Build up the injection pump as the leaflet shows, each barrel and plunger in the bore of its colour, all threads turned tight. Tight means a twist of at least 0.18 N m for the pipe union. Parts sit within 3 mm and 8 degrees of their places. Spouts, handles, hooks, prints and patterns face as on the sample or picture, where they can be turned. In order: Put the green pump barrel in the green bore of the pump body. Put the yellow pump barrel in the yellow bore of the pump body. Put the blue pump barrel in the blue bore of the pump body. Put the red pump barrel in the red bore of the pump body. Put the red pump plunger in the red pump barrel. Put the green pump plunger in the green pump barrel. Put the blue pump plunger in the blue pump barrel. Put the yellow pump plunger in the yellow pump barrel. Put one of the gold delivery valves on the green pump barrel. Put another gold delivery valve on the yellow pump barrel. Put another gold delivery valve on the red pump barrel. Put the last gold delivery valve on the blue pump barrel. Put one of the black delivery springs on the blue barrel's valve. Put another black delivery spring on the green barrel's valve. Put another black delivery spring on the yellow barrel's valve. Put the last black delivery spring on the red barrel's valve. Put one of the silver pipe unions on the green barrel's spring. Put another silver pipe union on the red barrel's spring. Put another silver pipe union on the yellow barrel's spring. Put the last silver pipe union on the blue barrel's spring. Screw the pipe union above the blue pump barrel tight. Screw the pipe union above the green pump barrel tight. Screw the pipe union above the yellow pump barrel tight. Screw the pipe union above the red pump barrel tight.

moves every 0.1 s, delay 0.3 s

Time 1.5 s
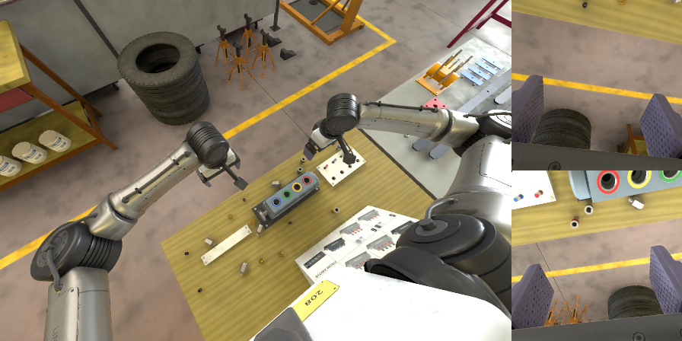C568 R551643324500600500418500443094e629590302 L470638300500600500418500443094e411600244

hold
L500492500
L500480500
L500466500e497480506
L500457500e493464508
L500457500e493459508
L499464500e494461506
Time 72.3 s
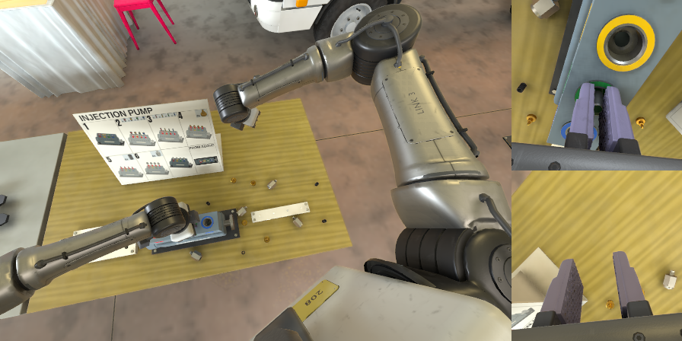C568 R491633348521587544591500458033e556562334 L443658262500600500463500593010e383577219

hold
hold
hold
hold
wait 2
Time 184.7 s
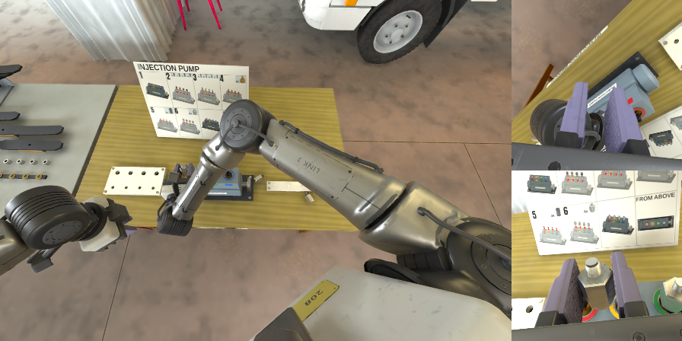C568 R437641308494517598600500506029e492585302 L417621257500600500445500583020e374555191

hold
hold
hold
hold
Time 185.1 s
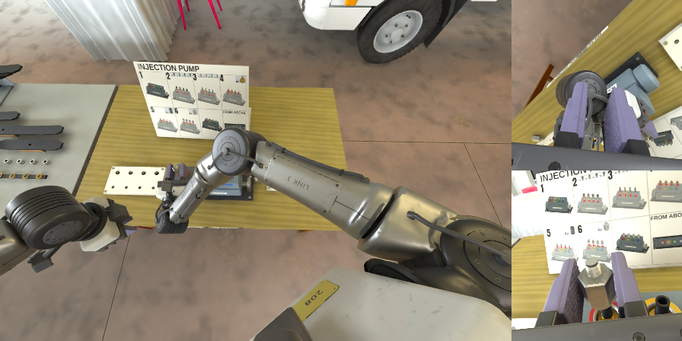C568 R431645310494499600600500506029e489593295 L417621257500600500445500583020e373555191

R500503501
R500506501e503509500
R501508501e505512501
R501508500e505513500
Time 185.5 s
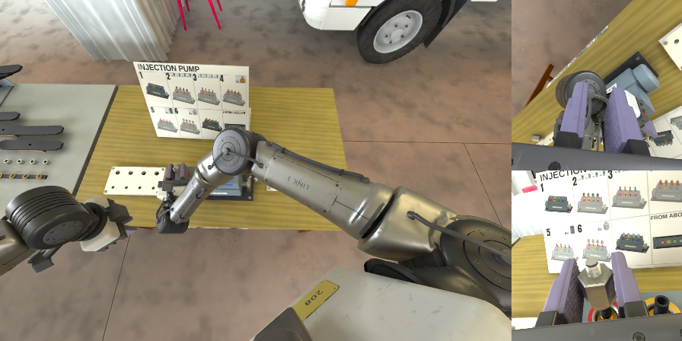C568 R431645310494500600600500506029e489593295 L417621257500600500445500583020e373555191

R500508501e504511499
R500508500e503512498
hold
R500502500
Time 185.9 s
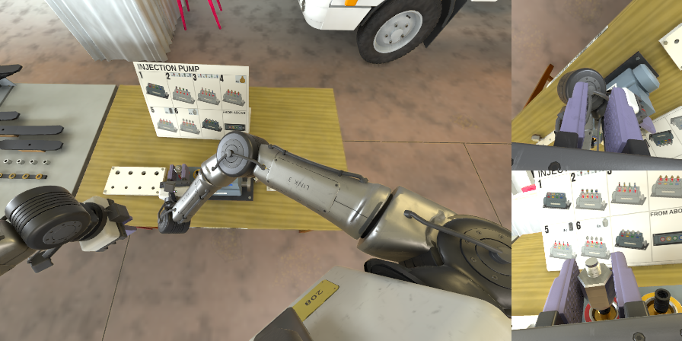C568 R431647310494500600600500506029e490597295 L417621257500600500445500583020e373555191

hold
R500500500
R500500500
R500504500
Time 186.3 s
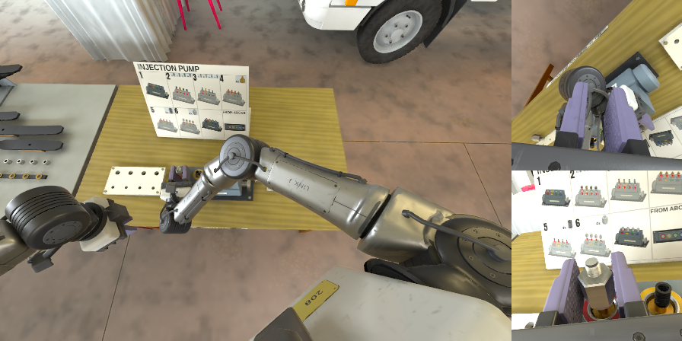C568 R431650310494500600600500506029e491600294 L417621257500600500445500583020e373555191

R499507500e503510497
R500508499e503513497
R500506500e504510499
R500504500
hold
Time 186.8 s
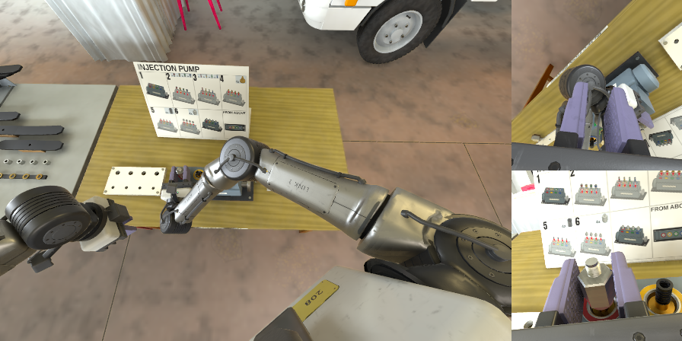C568 R431651310494500600600500506029e492602293 L417621257500600500445500583020e374555191

hold
R500502500500500500510
R500502500500500500509
hold
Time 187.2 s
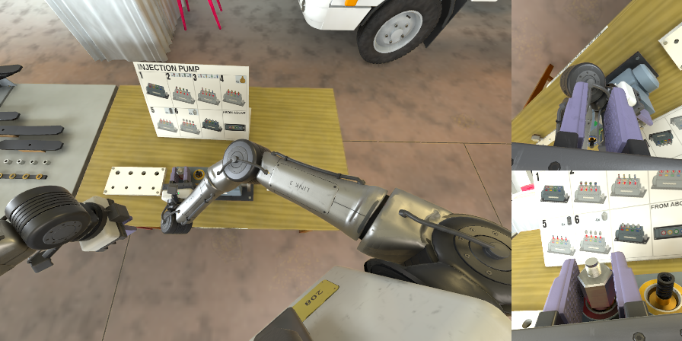C568 R431652310494500600600500506029e493604293 L417621257500600500445500583020e374555191

hold
hold
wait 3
R500488500492500500522
R502476501484501500500
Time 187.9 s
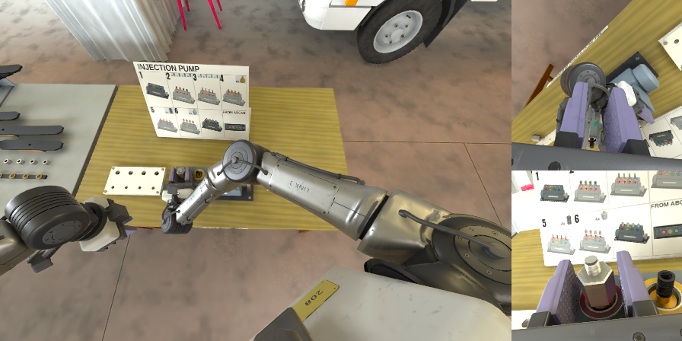C568 R431653310494500600600500506038e493604293 L417621257500600500445500583020e373555191

R509466508484504501500
R519466514487507502500e513465530
R529468517488510503500e513454530
R535471519487513504500e514451528
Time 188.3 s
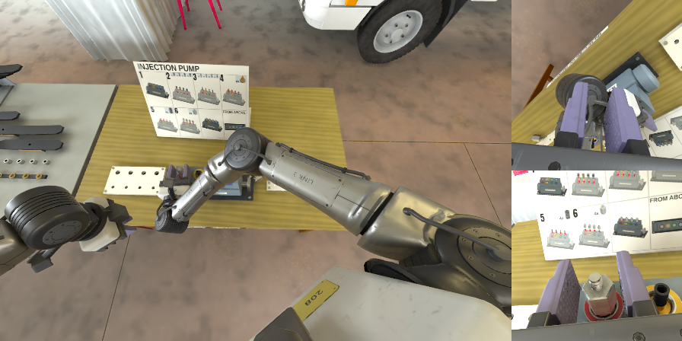C568 R432647310495513599600501505039e494600298 L417621257500600500445500583020e374555191

R538477519487515505500e517457525
R539481517488516505500e523466524
R539484514488517504500e524474521
R540486512488518504500e526478520
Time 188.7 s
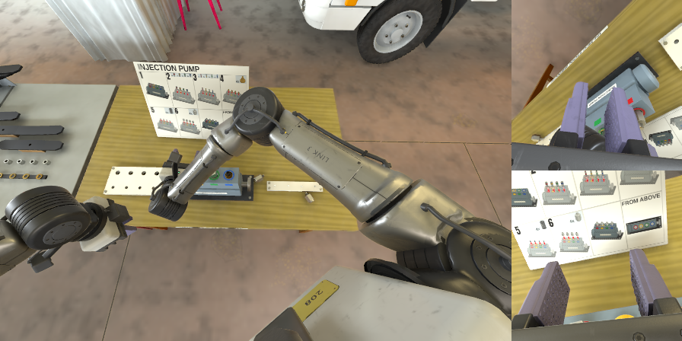C568 R444634317508531595599505490060e500583310 L417621257500600500445500583020e374555191

R540488510489518504500e527479519
R540491508490518505500e526480516 Le500503500
R539493505491518504500e524476513
R539494504491518504500e523475511
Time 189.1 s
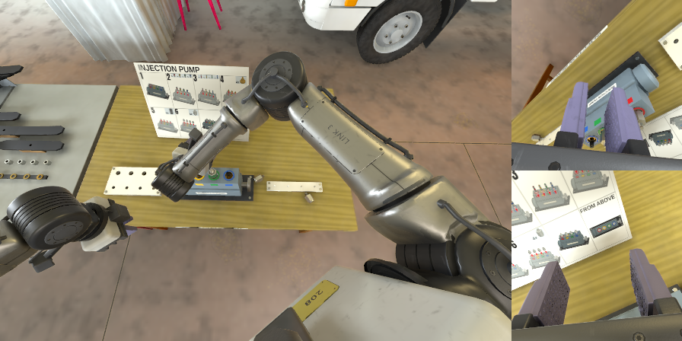C568 R460628323526547584594508466060e510572319 L417621257500600500445500583020e374555191

R538497502491519504500e522476509
R539498500492519504500e523474508
R538500498493519503500e519477505
R537501497493520502500e520479505
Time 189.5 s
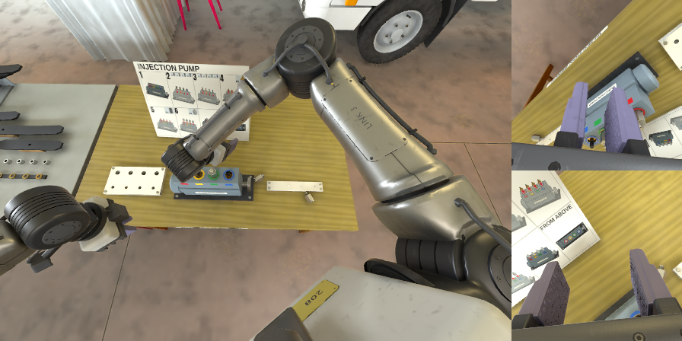C568 R475625325542559569582508444060e520562325 L417621257500600500445500583020e373555191

R536502496494520502500e524489507
R535504495494520502500e528499509
R535506493494520502500
R533507493495520501500
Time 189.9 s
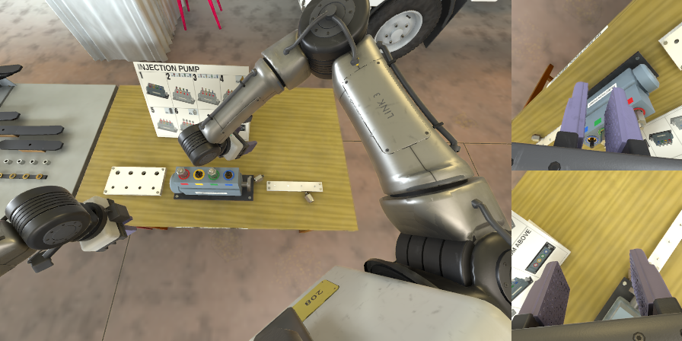C568 R491625324555567549564504423060e529552327 L417621257500600500445500583020e373555191

R532509492496520501500
R531510491496520500500
R531511490496520500500
R530512490497520500500
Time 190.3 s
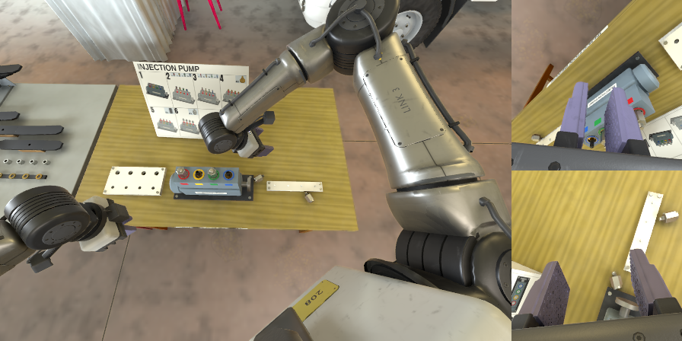C568 R503627322563571530543500410060e541553331 L417621257500600500445500583020e373555191

R528514489497520499500
R527516489497520499500e523510502
R526517488497520498500e527516502
R525518488498520498500
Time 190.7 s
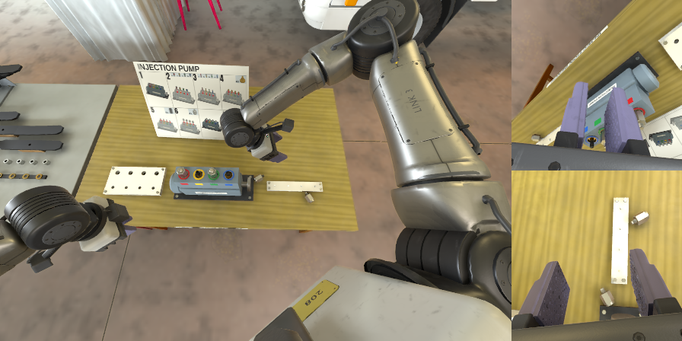C568 R517632317568573505512495401060e553558334 L417621257500600500445500583020e373555191

R524519488498520498500
R523521488498520497500
R522522488498520497500
R521524488498520496500
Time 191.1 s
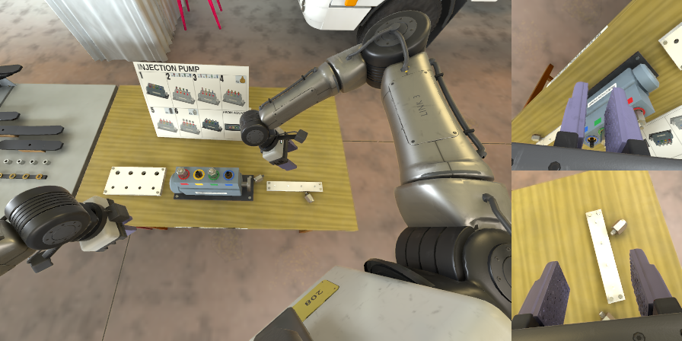C568 R528639312568571482483492402060e564564334 L417621257500600500445500583020e373555191

R520525489498519496500
R518527489498519496500
R517528489498519495500e522524494
R517530489498520494500e521526493
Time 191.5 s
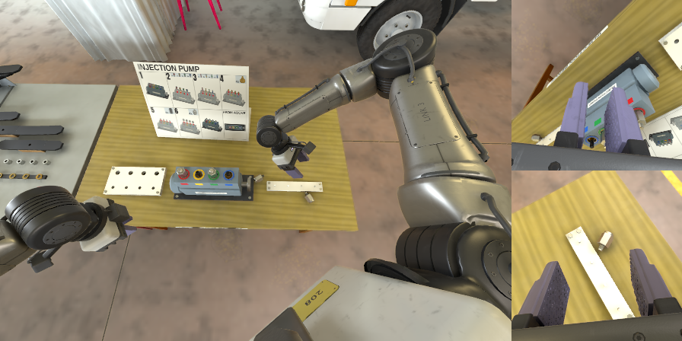C568 R536647308565567464459491409060e573571334 L417621257500600500445500583020e373555191

R517532489498519494500
R515534490498519494500
R514537491498519494500
R513540491498518494500
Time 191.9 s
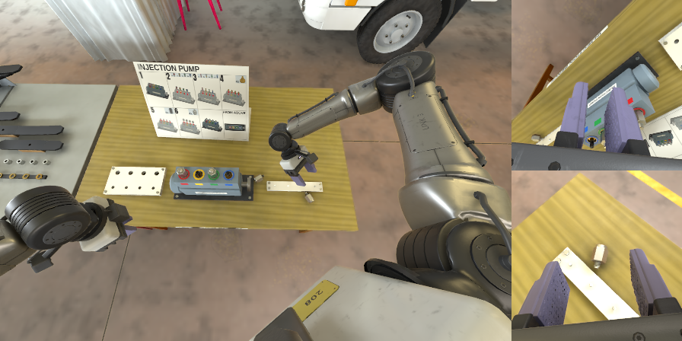C568 R544661303555561443432493427060e582580331 L417621257500600500445500583020e373555191

R511539493499515495500
R507533495500511496500
R503520498500506498500
hold
